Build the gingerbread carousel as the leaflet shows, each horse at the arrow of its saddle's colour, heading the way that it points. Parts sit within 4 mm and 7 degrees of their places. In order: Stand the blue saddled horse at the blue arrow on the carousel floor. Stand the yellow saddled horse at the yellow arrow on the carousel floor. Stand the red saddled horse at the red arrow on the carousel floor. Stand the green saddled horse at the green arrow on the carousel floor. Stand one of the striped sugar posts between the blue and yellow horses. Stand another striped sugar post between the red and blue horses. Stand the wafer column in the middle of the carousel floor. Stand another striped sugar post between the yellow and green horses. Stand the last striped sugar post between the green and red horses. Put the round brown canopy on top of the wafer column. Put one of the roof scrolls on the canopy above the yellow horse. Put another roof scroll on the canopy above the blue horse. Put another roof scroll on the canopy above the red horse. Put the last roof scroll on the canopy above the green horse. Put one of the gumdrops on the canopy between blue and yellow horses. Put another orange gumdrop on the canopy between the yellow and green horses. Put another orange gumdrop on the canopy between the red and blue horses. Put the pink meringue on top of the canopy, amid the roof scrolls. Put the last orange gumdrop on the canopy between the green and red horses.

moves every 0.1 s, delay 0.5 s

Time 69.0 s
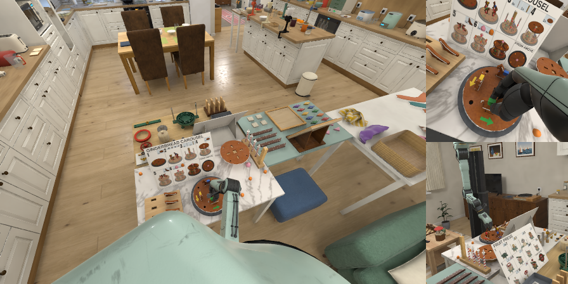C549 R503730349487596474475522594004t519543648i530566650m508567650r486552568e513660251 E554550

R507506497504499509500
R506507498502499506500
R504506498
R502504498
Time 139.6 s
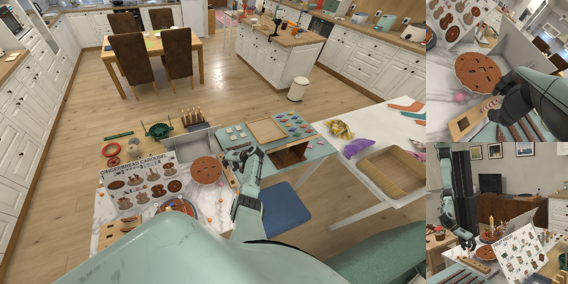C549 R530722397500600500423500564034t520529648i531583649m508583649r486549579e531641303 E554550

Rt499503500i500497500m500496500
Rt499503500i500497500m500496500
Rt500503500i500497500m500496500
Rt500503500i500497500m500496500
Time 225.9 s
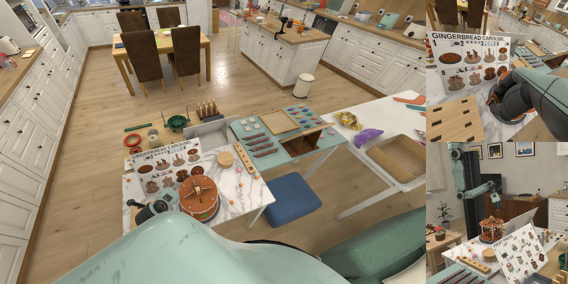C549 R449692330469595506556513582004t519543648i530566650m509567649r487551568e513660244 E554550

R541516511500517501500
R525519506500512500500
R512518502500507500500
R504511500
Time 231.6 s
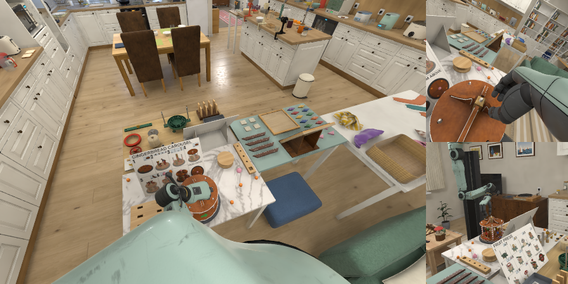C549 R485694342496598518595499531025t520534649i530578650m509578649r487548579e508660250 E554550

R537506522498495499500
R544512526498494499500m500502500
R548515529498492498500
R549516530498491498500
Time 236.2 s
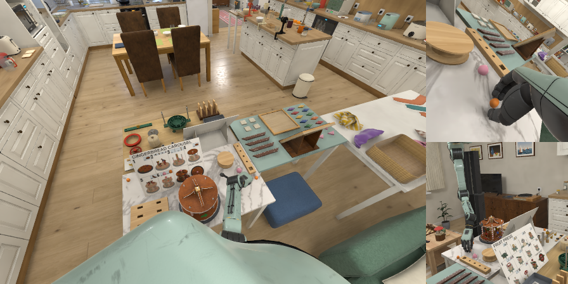C549 R549748379500600500572500569029t520531649i530580650m508580650r487548579e517655277 E554550

Rt500506500i500494500m500495500
Rt500502500i500499500m500495500
R500495500t500506498i500498499m500499499
R500485500t501510497i499496498m500498498r500500498
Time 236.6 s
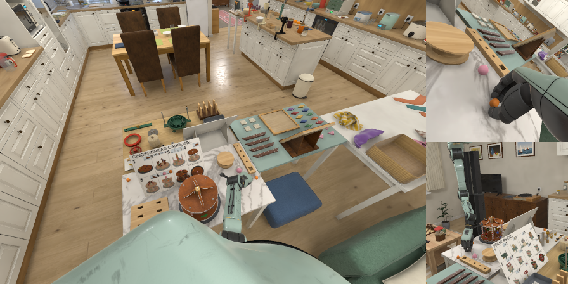C549 R549748379499600500572501569018t520536649i531573650m508574650r487548579e517655277 E554550

R500471500500499500500t501513496i499494498m500496497r500500496
R500458500500497500500
R500448500500495500500r500500497
R499443500500495500500r500500497
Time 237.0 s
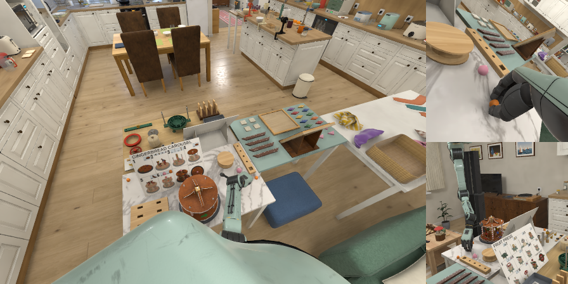C549 R549747379500600500572500569014t520537650i531570650m508571651r487548579e517655276 E554550

R495441499499495500500r500500497
R489441498499494500500r500501497
R480445496499493500500r500501497
R469451493499493500500
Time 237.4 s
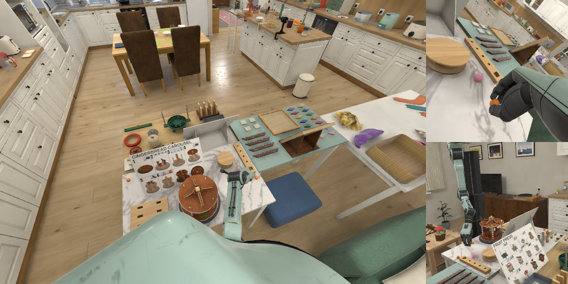C549 R549729379500600501569500572012t520539649i531570650m508572650r487548575e516657270 E554550

R458459491499493501500r500501497
R450471490499493501500
R444482489499493500500
R441491488499493501500t501510497r499502499
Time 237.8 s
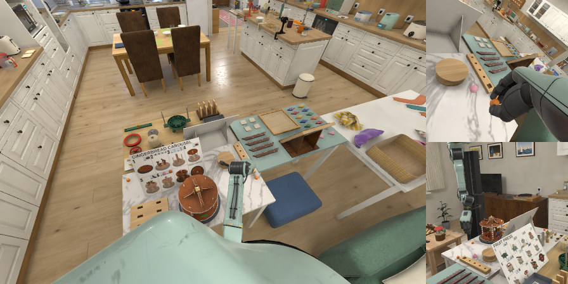C549 R543704377500600501562499578012t520539649i531570650m508572650r487549571e515658266 E554550

R440497487499493501500
R440500487499494501500
R440501487499494501500
R440501487500493501500
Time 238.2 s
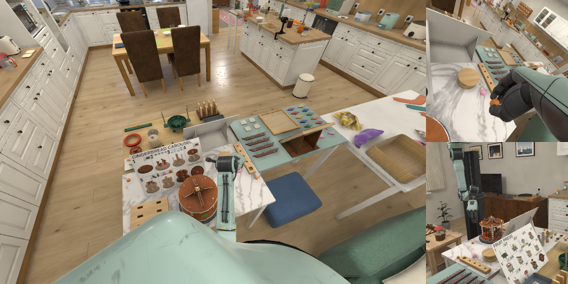C549 R522690373501600500554499584012t520540649i531570650m508572650r487550568e511659263 E554550

R440504487500493501500
R440508487499494501500
R444513489499495501500
R452522490499495501500
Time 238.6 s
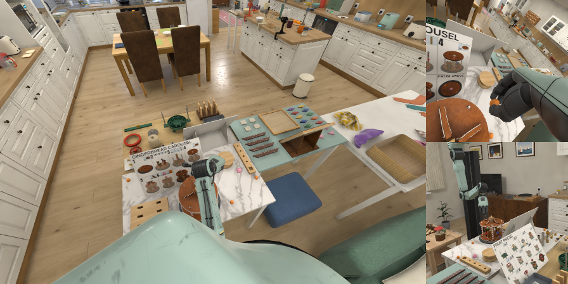C549 R496689368501600500545500589012t520539649i531570650m508571650r486552567e508659260 E554550

R465527492500496501500
R482524496500497502500
R495517499
R500508500
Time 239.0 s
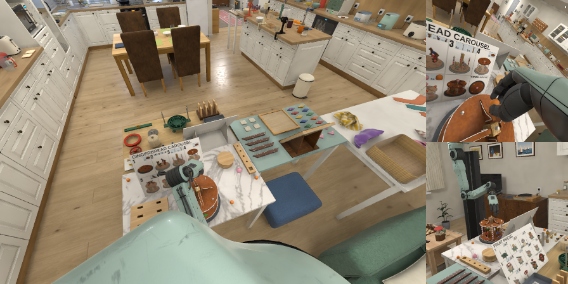C549 R470692362501600500537500593012t520539649i531570650m508571650r486552567e503659261 E554550

hold
hold
hold
hold
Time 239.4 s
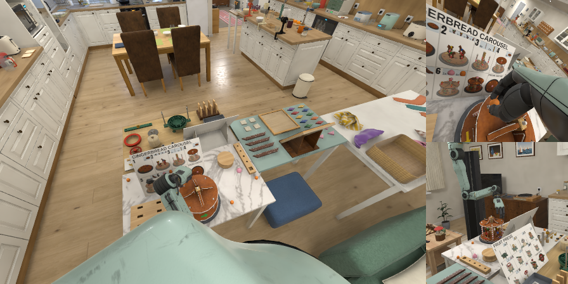C549 R460702360500600500533500594012t520539649i531570650m508571650r486552567e502659260 E554550

hold
hold
R500503499
R501506499
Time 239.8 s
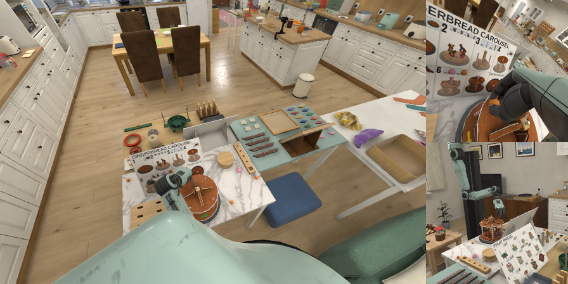C549 R460703360499600500533500594012t520539649i531570650m508571650r486552567e502659260 E554550

R501506499
R500504499
R500504500
R500504500
R500504500
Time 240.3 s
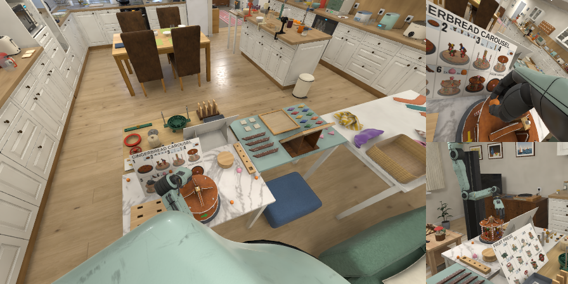C549 R460704360500600500533501594012t520539649i531570650m508571650r486552567e502659259 E554550

R500505499
R500505499
R500504500
hold
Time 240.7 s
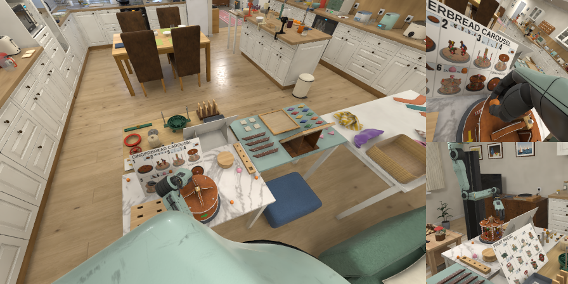C549 R460706360499600500533500594012t520539649i531570650m508571650r486552567e503659259 E554550

hold
hold
Rt500505499i499497499m500497499
Rt500501500i500500501m500499500
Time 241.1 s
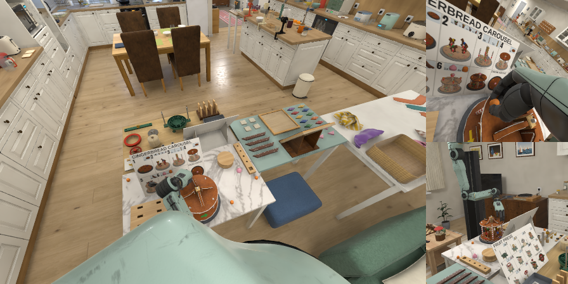C549 R460708360499600500533500594012t520540649i531570650m508571650r486552567e503659259 E554550

Rt500499500i500501500m500501500
hold
R500502500t500500499i500502500m500501500
Rt500499500i500502500m500502500
Rt500495500i500506500m500505500r500500501
Rt500491500i500513500m500510500r500498505
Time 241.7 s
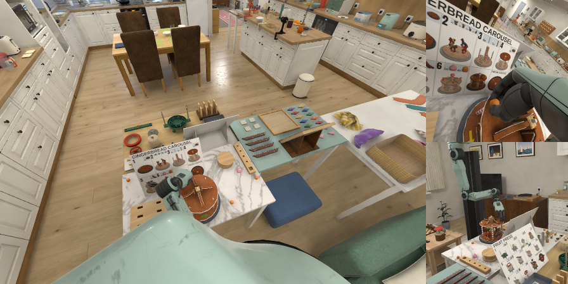C549 R460708360499600500533500594014t520538649i531570651m508572650r486552567e503659259 E554550

Rt500486500i500518499m500511500r500499506
Rt500487500i499516499r500499506
Rt500490500r501499506
Ri500498501r501498505
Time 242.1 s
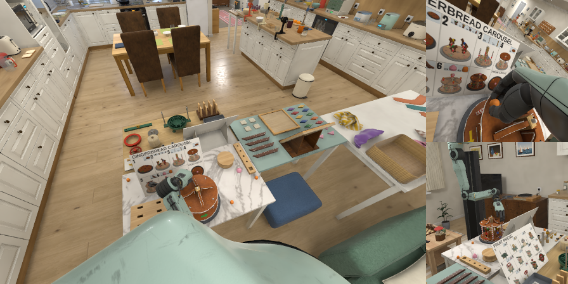C549 R460708360499600500533500594016t520537649i531571650m508574650r486552567e503659259 E554550

Rt500503500i501498501m500501500r500498504
Rt500506500i501497500
Rt500502500i500501500r500500501
Rt500503500i500498500m500498500
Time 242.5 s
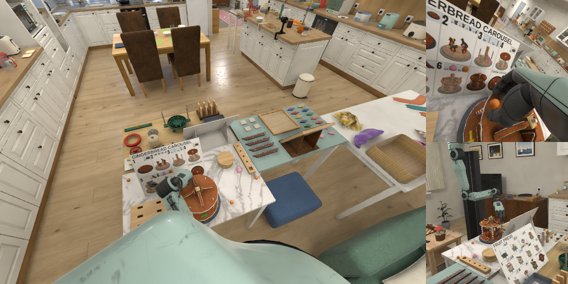C549 R460708360499600500533500594044t520524648i530590649m508584649r486550574e503659259 E554550

Rt500506499i499496500m500496499r500500497
R500495499t500509499i499495500m500495499
R500484500i500495499r500500496
R506472500500498499500t500506499i500496499r500500497
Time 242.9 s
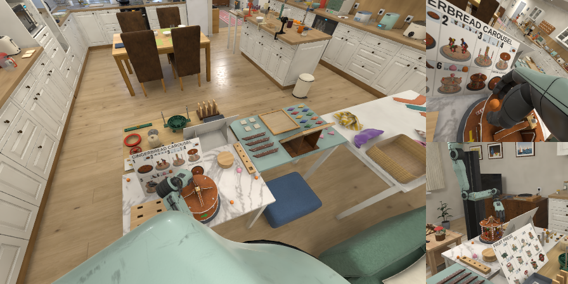C549 R460708360499600500533500594042t520525648i531589650m508585649r486548579e503659259 E554550

R518462498500496499500t500494501i501501500m500504501r500500504
R497509500500501501500i500502501r500500505
hold
hold
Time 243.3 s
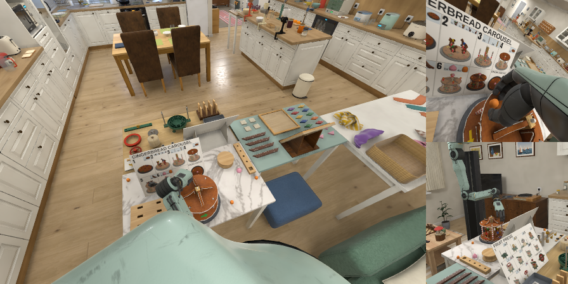C549 R460705360499600500533500594030t520533647i530584649m508581648r486548576e503659259 E554550

hold
hold
R501489498
R503478499500499500500
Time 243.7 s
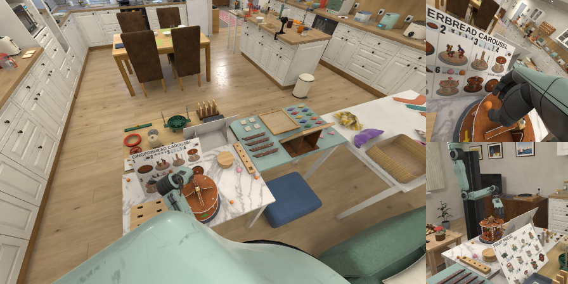C549 R460704360499600500533500595037t520528648i531585650m508584649r486548580e502659259 E554550

R514472498500494499500
R529471497500489499500
R542478495500486500500
R549488493499484500500
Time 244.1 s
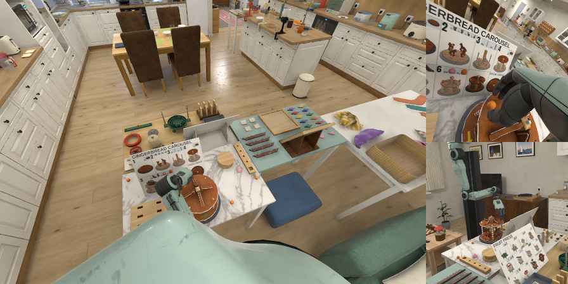C549 R461702360499600500533500595038t520527648i530585650m508584649r486548580e502659259 E554550

R549494493500483500500
R544496495500484500500
R541498495500484499500
R541501495500484499500
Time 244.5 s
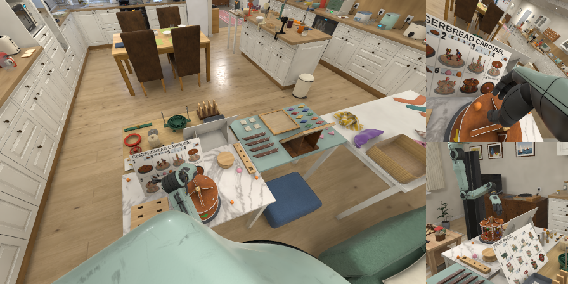C549 R472690358500600500518500598038t520527648i530585650m508584649r486548580e508660254 E554550

R541503495500484499500
R541504495500484500500
R541508495500484500500
R541514495500482499500
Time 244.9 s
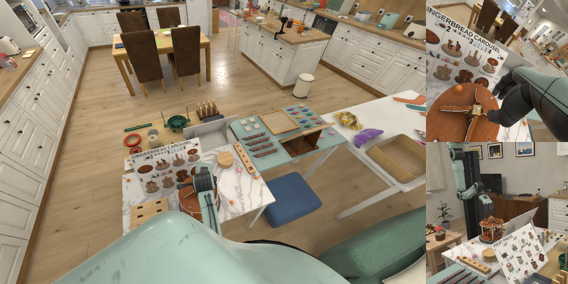C549 R492688355499600500492500600038t520527648i530585650m508584649r486548580e511660246 E554550

R541519495500481499500
R538530496500480499500
R535542496499478499500
R527550497499478499500
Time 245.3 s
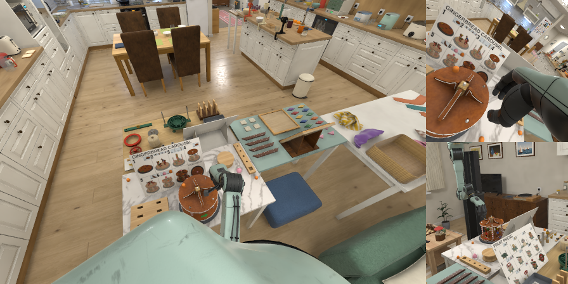C549 R511690353499600500467500594038t520527648i530585650m508584649r486548580e511660246 E554550

R516552498500480499500
R508552499500482499500
R503550499500484499500
R501544499501487499500
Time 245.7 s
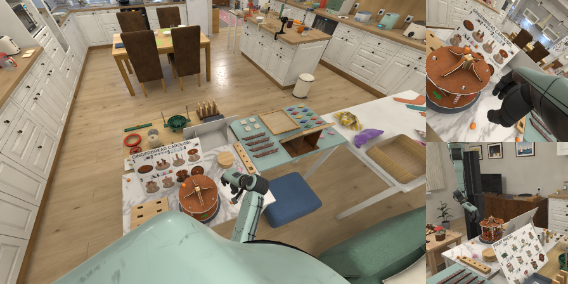C549 R528704351499600500439500579038t520527648i530585650m508584649r486548580e515660253 E554550

R501532500501492499500
R501519500500496499500
R500508500
hold
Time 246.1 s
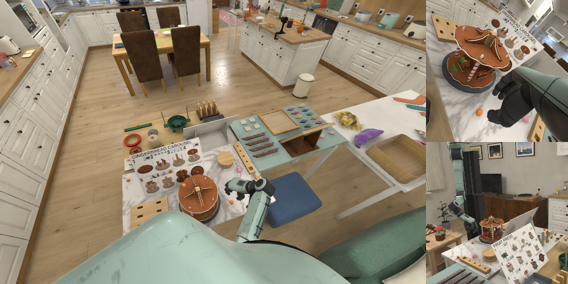C549 R532727350499600499419500559038t520527648i530585650m508584649r486548580e520659262 E554550

hold
hold
hold
hold
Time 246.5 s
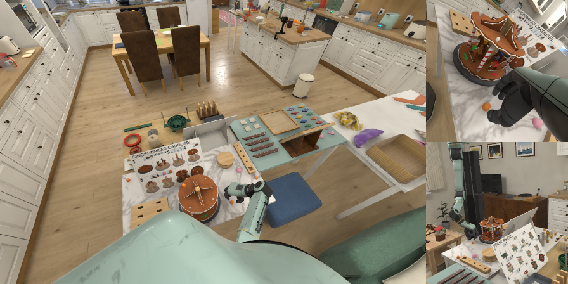C549 R533737350500600500414500552038t520527648i530585650m508584649r486548580e522658266 E554550

hold
R500510499
R499521499
R499524500500500501500
R500520501
R500512500
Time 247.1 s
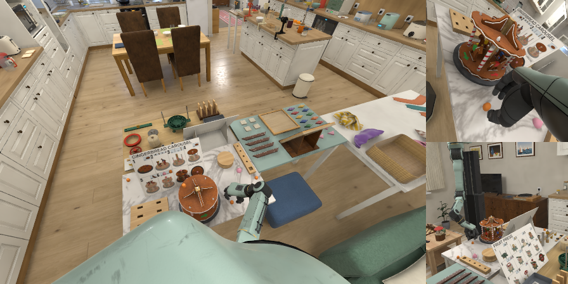C549 R533737350500600500414500552038t520527648i530585650m508584649r486548580e522658266 E554550

hold
hold
Rt500501500i500499500m500499500
Rt500505500i500495500m500496500
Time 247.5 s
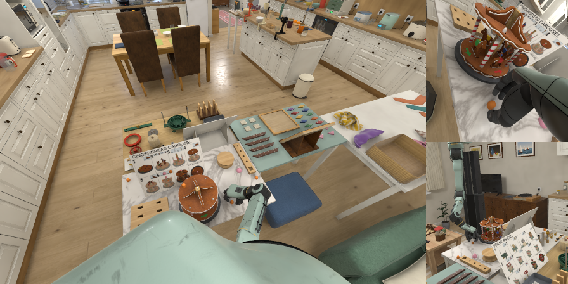C549 R532746350500600500414500552038t520527648i530585650m508584649r486548580e524657269 E554550

hold
Rt500504500i500495500m500496500
Rt500503500i500495500m500496500
Rt500503500i500495500m500496500
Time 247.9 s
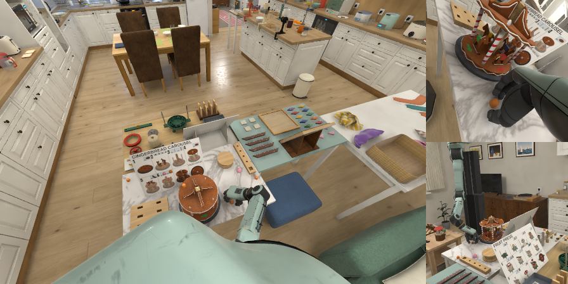C549 R532748350500600500414500552038t520527648i530585650m508584649r486548580e524657269 E554550

Rt499503500i500495500m500496500
Rt499504500i500495500m500496500
Rt500504500i500495500m500496500
Rt500504500i500495500m500496500
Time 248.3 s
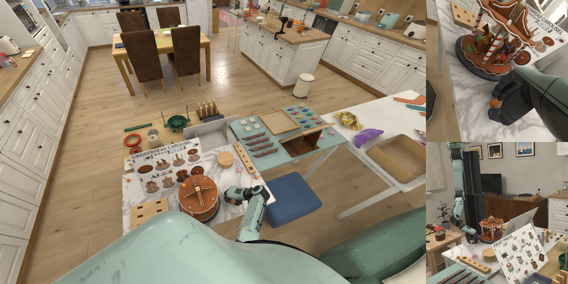C549 R532748350500600500414500552028t520532648i530579650m508580649r486548580e524657269 E554550

R500498500t500499500i500499500m500496500
R500490500m500495500
R500480500500499500500t501505499i500497499m500500499r500500499
R500466500t501510498i499495499m500500499r500500497
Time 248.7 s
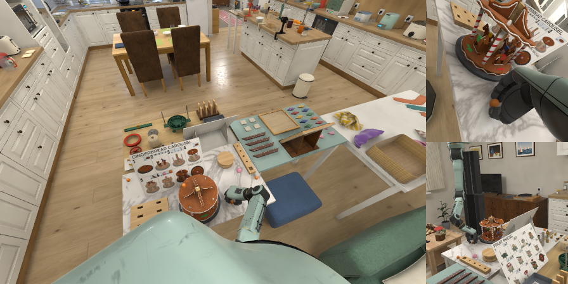C549 R532748350500600500414500552018t519536649i530572650m508574649r486548580e524657269 E554550

R499454499500498500500t501513497i499495498m500499498r500500496
R498447498500497500500i499494498m500496498r500500496
R496445497500497500500r500500497
R492445494499496501500r500500497
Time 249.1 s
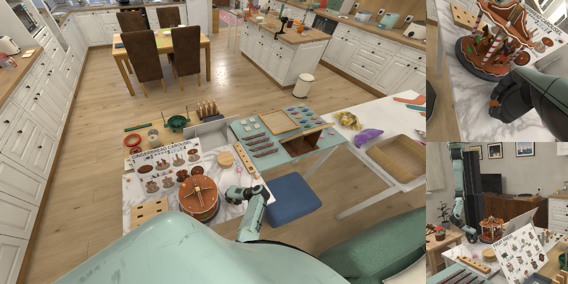C549 R532745350500600500414500552016t519535649i531570650m508570650r486548580e523657267 E554550

R486447489499496501500r500501497
R477454483499496500500
R467464476499496501500i499494498m499496499r500501497
R458479470499496501500
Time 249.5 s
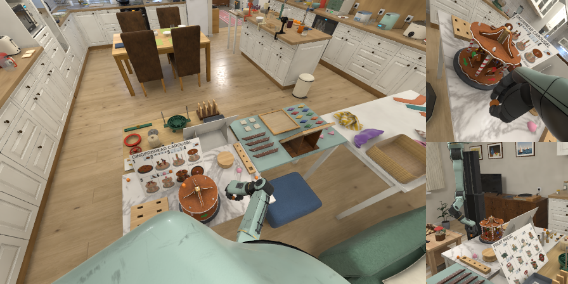C549 R532723350500600501413500549013t519539648i531570650m508572649r486549575e520659263 E554550

R453493469499496501500r500501497
R450499472499496501500
R447500478499496501500
R445501486500496501500r500501499
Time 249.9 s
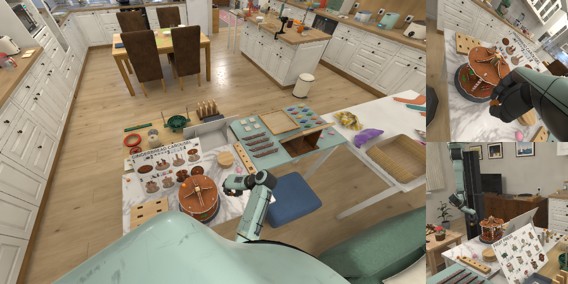C549 R524702343501600501410500544013t519539648i531570650m508572649r486549572e516660256 E554550

R445501494500497501500
R447503499500497502500
R453506502500497502500
R468510502
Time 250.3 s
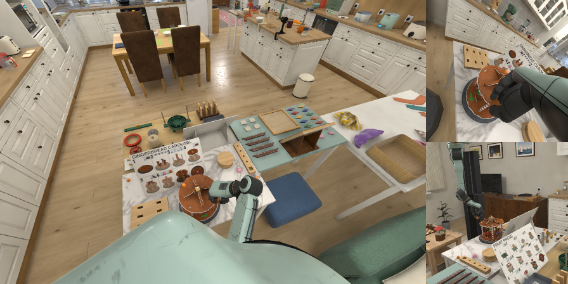C549 R503698331501600500408501538012t519539648i531569650m508572649r486551569e511660242 E554550

R483514501
R493510500
hold
hold
